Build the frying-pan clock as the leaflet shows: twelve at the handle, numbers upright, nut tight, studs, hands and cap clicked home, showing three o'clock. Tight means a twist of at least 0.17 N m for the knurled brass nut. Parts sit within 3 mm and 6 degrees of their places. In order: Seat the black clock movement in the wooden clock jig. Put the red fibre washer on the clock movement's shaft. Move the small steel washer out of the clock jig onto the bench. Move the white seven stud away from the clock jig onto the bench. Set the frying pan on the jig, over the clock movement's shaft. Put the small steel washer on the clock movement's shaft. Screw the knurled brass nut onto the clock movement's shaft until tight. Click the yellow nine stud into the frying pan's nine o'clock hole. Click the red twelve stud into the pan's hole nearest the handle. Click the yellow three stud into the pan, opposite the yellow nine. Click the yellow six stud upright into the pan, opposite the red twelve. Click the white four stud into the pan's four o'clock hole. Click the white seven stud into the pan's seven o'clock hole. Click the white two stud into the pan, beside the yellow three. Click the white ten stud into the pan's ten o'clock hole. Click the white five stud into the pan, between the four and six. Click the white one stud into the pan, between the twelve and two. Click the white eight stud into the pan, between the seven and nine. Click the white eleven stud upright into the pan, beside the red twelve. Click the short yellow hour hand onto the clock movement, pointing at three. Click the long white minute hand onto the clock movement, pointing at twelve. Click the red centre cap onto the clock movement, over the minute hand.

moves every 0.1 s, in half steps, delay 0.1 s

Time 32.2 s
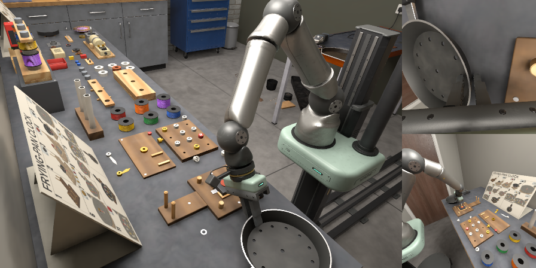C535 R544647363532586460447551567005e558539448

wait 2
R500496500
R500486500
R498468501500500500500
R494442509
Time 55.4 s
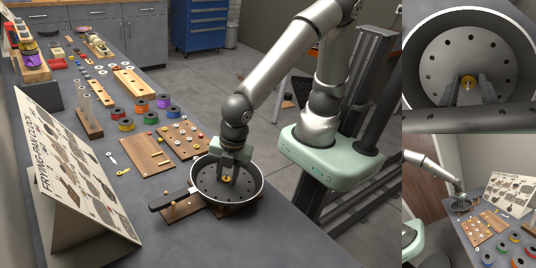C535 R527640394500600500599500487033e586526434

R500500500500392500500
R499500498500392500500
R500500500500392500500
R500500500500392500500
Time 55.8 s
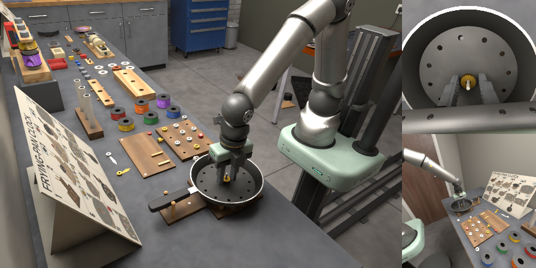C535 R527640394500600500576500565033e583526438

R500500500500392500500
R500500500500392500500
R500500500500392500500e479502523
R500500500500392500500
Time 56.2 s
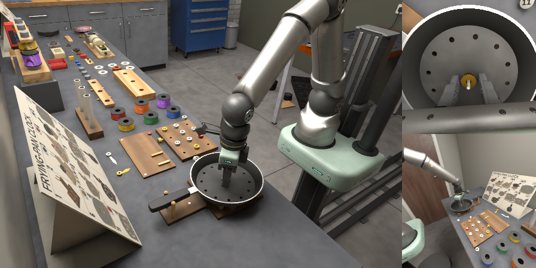C535 R527640394500600500513500599033e581526441

R500500500500392500500
R500502500500392500500
R498502501500392500500
R500500500500392500500
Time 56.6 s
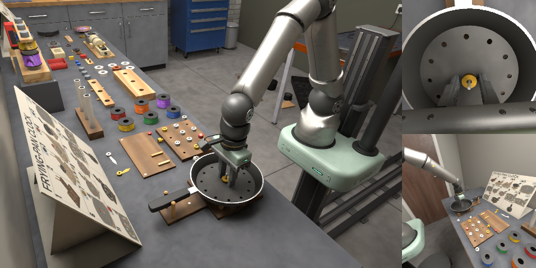C535 R527640394500600499428500569033e576527447

R502500499500394500500
R500500500501394502500
R500500500501392502500
R501500502500392500500
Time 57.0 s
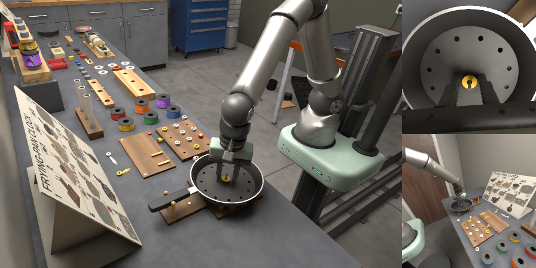C535 R527640394500600500400500493033e572528451

R500500500500392500500e473510528
R500500500500392500500
R500500500500392500500
R500500500500392500500
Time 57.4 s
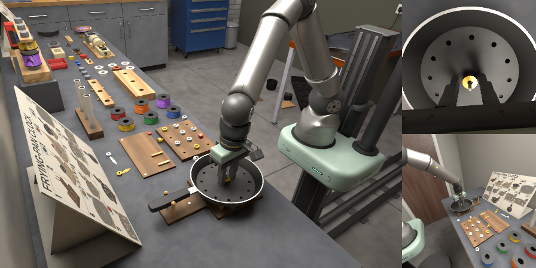C535 R527640394500600500438500421033e566530457

R500502500500392500500
R500500500500392500500
R500500500500396500500
R500500500500416500500
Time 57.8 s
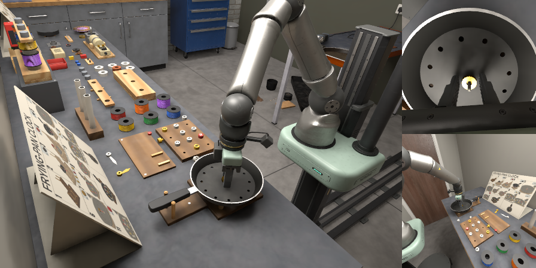C535 R527640394500600500516500401033e560534463

R500500500500440500500
R500500500500468500500
R500502500500490500467
hold
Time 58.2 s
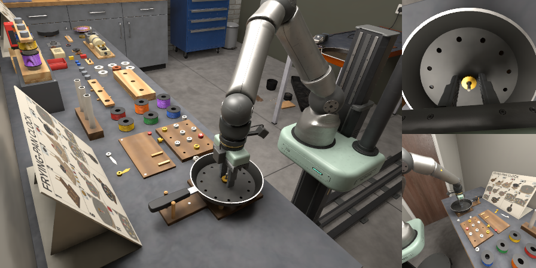C535 R527640394500600500543500410033e558535465

R500500500
hold
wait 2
R500500500500524500500
R500500500500550500500
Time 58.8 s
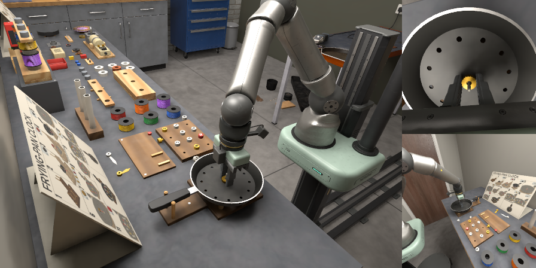C535 R527640394500600500536500407023e559535464

R500500500500578500500
R500500500500598500500
R500500500500606500500
R500500500500608500500
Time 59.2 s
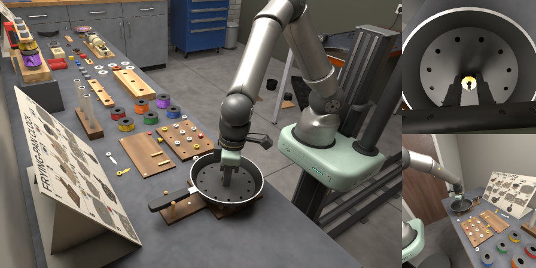C535 R527640394500600500468500405023e564531459

R501500502500608500500
R501500502500608500500e523490480
R501500502502608499500
R501500502502608499500
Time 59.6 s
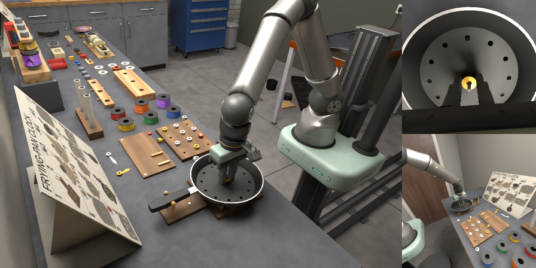C535 R527640394500600500408500460023e570529454

R501500502500608500500
R501498502500608500500
R501498502502608499500
R501500502501608497500
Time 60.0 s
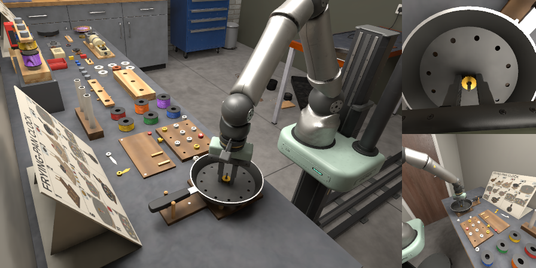C535 R527640394499600500409500541023e574527449

R503500501499608498500
R503498501500608500500
R503498501502608499500
R503500501501606497500
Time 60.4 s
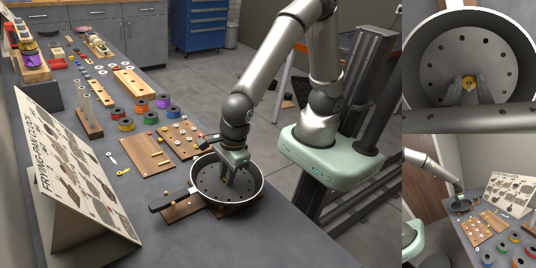C535 R527640394499600500460500592023e578526445

R503500501499606498500
R503500501500608500500
R503500501500608500500e513498487
R502500499500608500500
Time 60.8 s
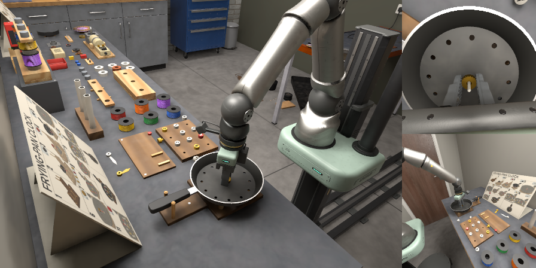C535 R527640394500600500550500587023e582526440

R502500499500608500500
R502500499500608500500
R500498500499608498500
R500498500499606498500
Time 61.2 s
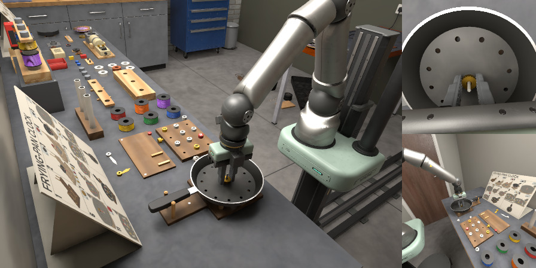C535 R527641394500600500595500531023e584526437

R500498500500608500500
R502500499501604502500
R502500499500584500500
R500498500500560500510
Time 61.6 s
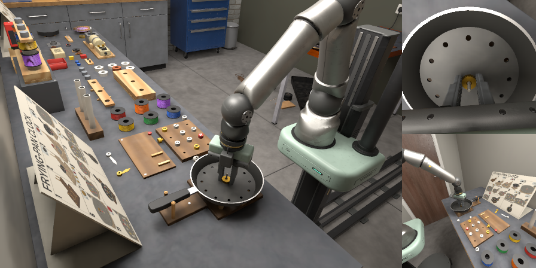C535 R527641394500600500586500448023e588527432

R500498500500532500500
R500500500500510500500
hold
R500500500500496500500
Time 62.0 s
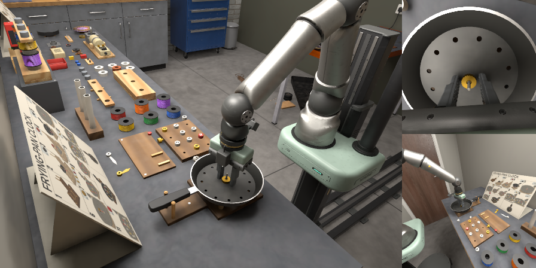C535 R527640394500600500577500436033e589527431

R500500500500476500500
R500500500500452500500
R500500500500424500500
R500500500500402500500
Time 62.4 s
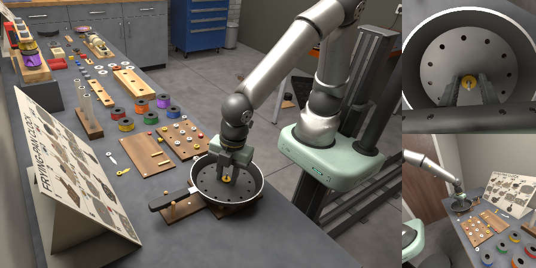C535 R527640394500600500595500468033e587526433

R500500500500394500500
R500500500500392500500e480498525
R500500500500392500500
R498500501500392500500
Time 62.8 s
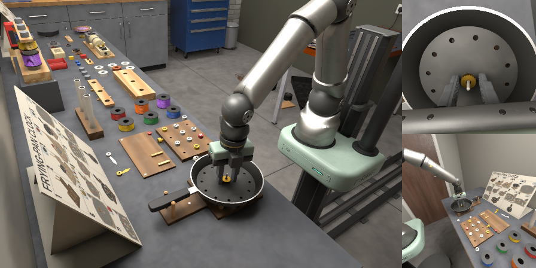C535 R527640394500600500588500548033e583526438

R500500500500392500500
R500500500500392500500
R500500500500392500500
R500500500500392500500
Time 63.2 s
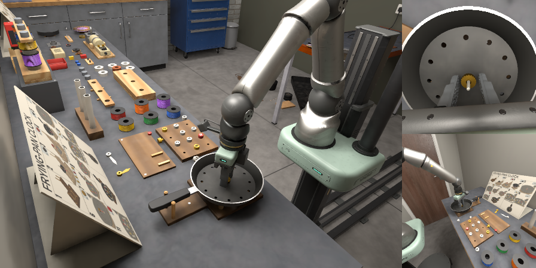C535 R527640394500600500523500597033e580526442

R500500500500392500500
R500500500500392500500
R500500500500394500500
R500500500500392500500
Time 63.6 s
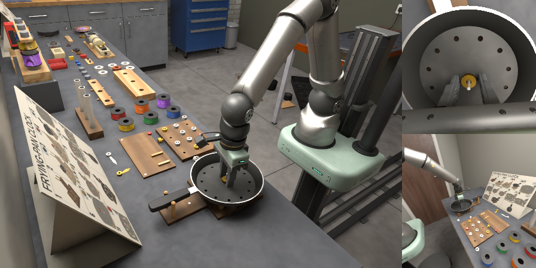C535 R527640394500600500444500583033e577527446

R500500500500392500500
R500500500500392500500e478506524
R500500500501392502500
R500500500501392502500
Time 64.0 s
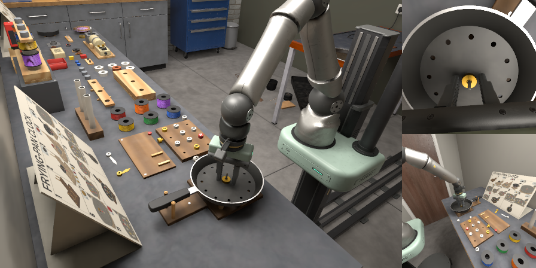C535 R527640394500600500401500514033e573528451

R502500499500392500500
R500500500500392500500
R500500500500392500500
R501502502500392500500
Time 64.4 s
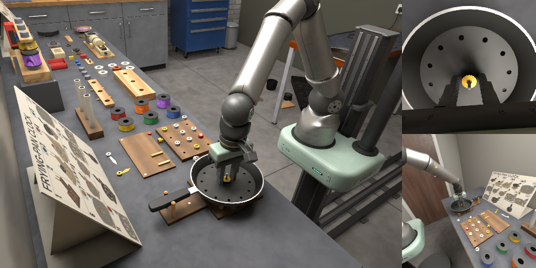C535 R527640394500600500417500444033e570529454

R500502500500394500500
R500500500500394500500e469516530
R500500500500392500500
R500500500500396500500
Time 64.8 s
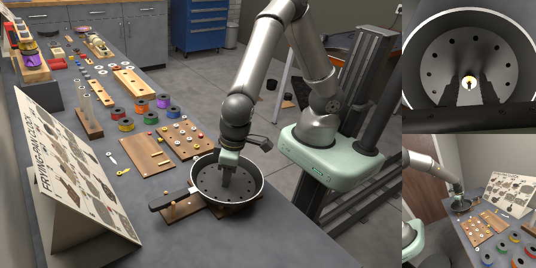C535 R527640394500600500496500400033e562533462

R502500499500416500500
R498500501500440500500
R498500501500468500500
R500500500500490500500
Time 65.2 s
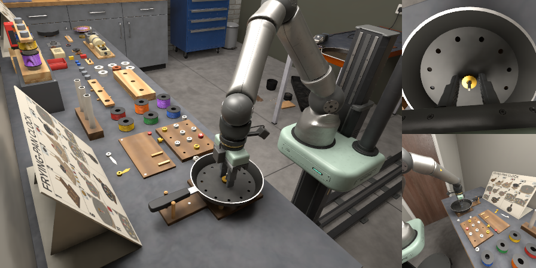C535 R527640394500600500541500409033e559535465

R502500499
R500500500500500500467
R500500500
hold
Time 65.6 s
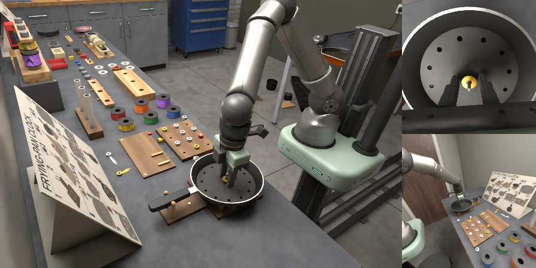C535 R527640394500600500543500410023e558535465

hold
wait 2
R500500500500524500500
R500500500500550500500
R500500500500576500500
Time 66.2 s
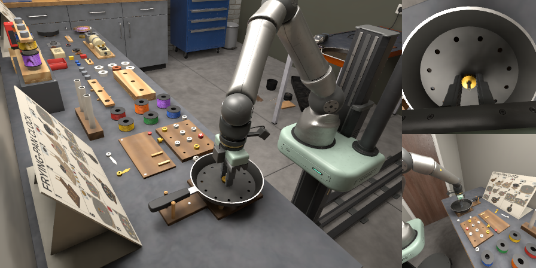C535 R527640394500600500531500405023e559535464

R500500500500598500500
R500500500500608500500
R501500502500608500500
R501500502500608500500
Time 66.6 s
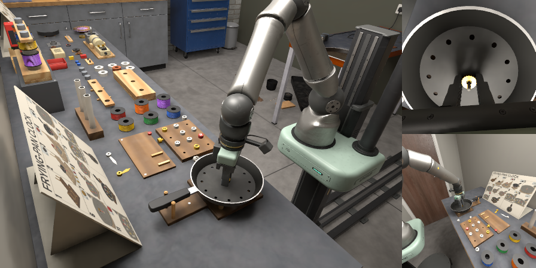C535 R527640394500600500458500409023e565531459

R501500502500608500500
R501500502499608498500
R501500502499608498500
R501500502502608499500
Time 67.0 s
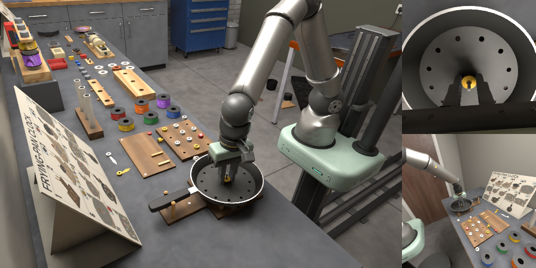C535 R527640394500600499402500480023e571528452

R501500502502608499500e514496481
R501500502502608499500
R501500502499608498500
R503500501500608500500
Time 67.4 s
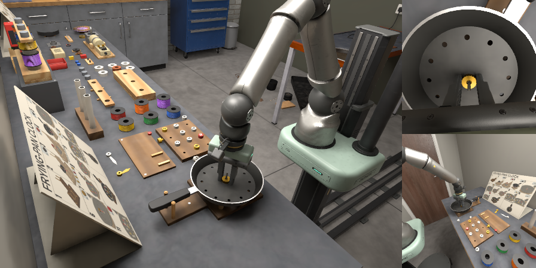C535 R527640394500600500414500551023e574527449

R503500501502608499500
R503500501501608497500
R503500501499608498500
R503498501500608500500
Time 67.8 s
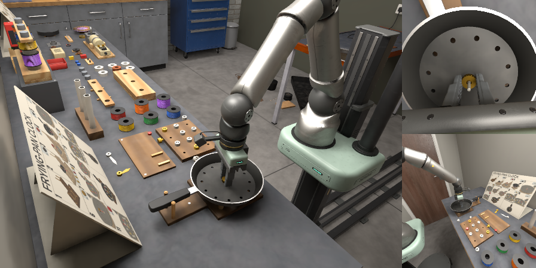C535 R527640394500600500490500600023e579526443

R503500501500606500500
R502500499499606498500
R502500499499608498500
R500498500500608500500
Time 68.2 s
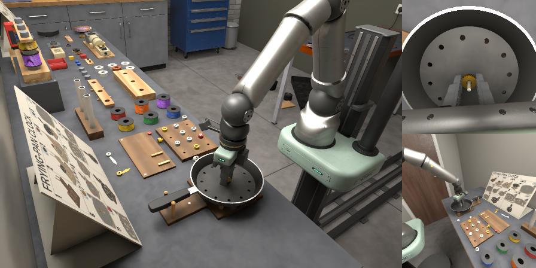C535 R527641394500600500567500575023e583526439

R500498500500608500500
R500498500500608500500
R500500500500608500500e511502488
R500500500500608500500
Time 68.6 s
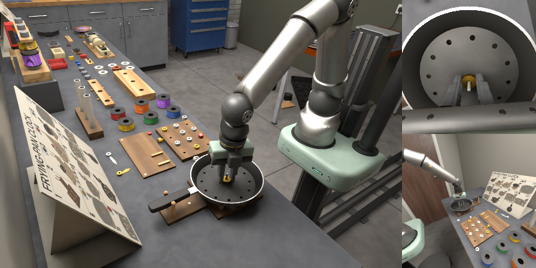C535 R527641394500600500600500501023e586526435

R500498500500606500500
R502498499500584500500
R502498499500560500510
R500500500500532500500
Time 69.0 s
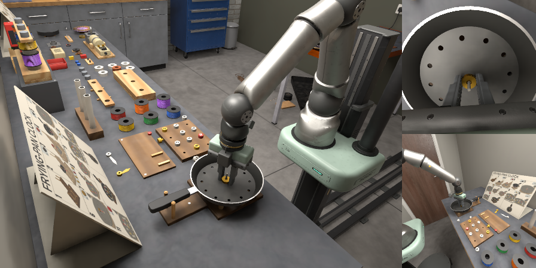C535 R527640394500600500580500440032e588527432

R500500500500510500500
hold
R500500500500496500500
R500500500500476500500
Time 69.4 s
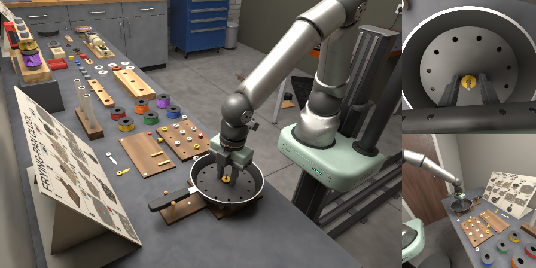C535 R527640394500600500577500436033e589527432

R500500500500452500500
R501500502500424500500
R501500502500402500500
R500500500500394500500
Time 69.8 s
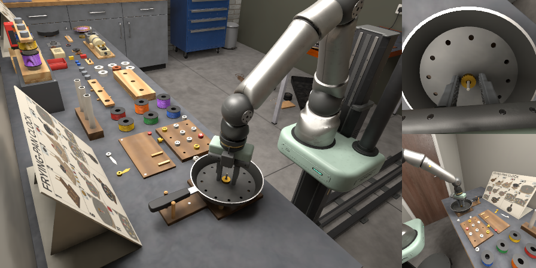C535 R527640394500600500597500477033e587526433

R499500498500392500500
R500500500500392500500
R500500500500392500500
R500500500500392500500
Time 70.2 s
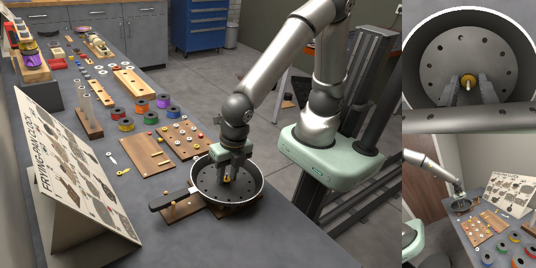C535 R527640394500600500576500565033e583526438

R500500500500392500500
R500500500500392500500
R500500500500392500500
R500500500500392500500e479502523
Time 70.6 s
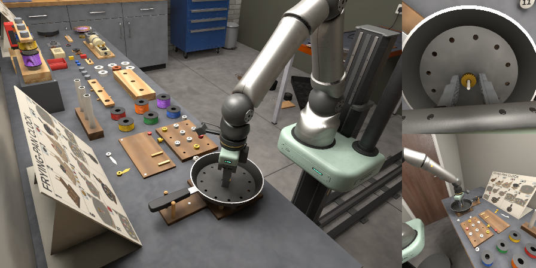C535 R527640394500600500513500599033e581526441

R500500500500392500500
R498500501500392500500
R500500500500392500500
R500500500500392500500
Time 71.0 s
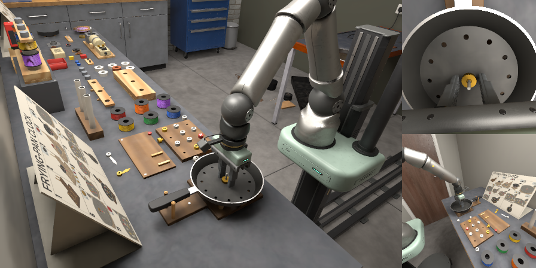C535 R527640394500600500428500569033e576527447

R500500500500394500500
R500500500501392502500
R500500500501392502500
R500502500500392500500
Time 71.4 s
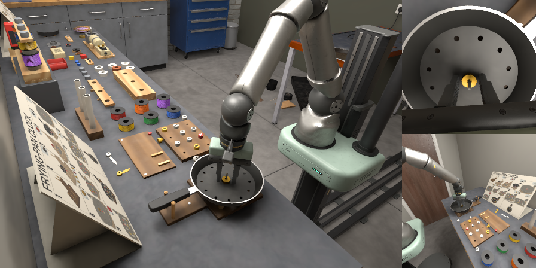C535 R527640394500600500400500493033e572528451

R500502500500392500500e473510528
R500500500500392500500
R501500502500394500500
R500500500500394500500
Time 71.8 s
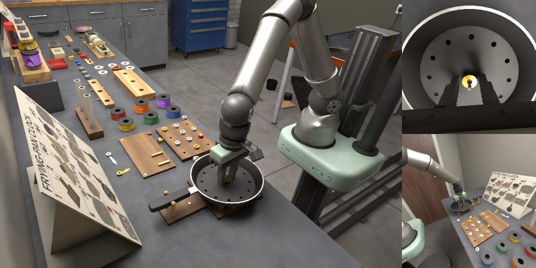C535 R527640394500600500438500421033e566530457

R500500500500392500500
R500500500500392500500
R500500500500396500500
R500500500500416500500
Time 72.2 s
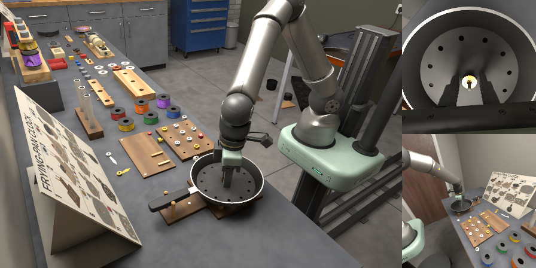C535 R527640394500600500516500401033e561534463

R500500500500440500500
R500500500500468500500
R500502500
hold
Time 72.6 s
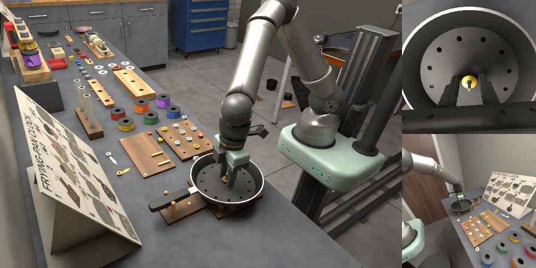C535 R527640394500600500543500410033e558535465

R502500499500500500467
hold
hold
hold
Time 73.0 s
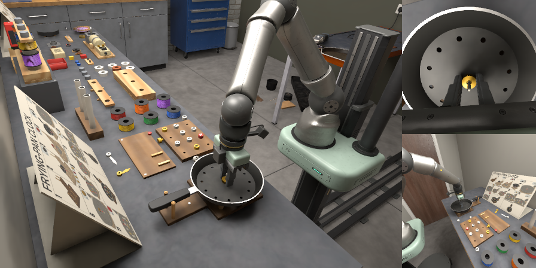C535 R527640394500600500543500410023e558535465

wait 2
R500500500500522500500
R500500500500550500500
R500500500500578500500
R500500500500598500500
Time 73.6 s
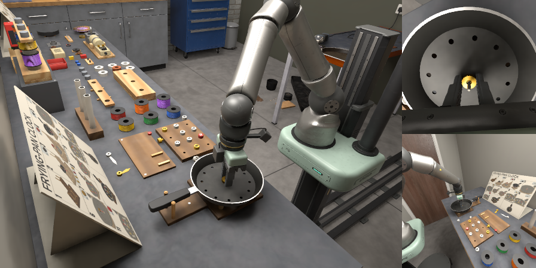C535 R527640394500600500518500402023e560534463

R500500500500606500500
R500500500500608500500
R501498502500608500500
R501498502500608500500e521490481
